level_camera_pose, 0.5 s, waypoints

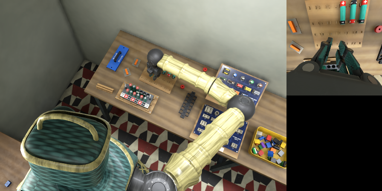R 81 1374 644, 3 100 4, 69 1 -72, 22. Base. Camera 2269, 1 94 35, 100 -1 0
R520844411503600504569501428022 B500500500

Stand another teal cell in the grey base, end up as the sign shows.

R533847422528584547585500448022
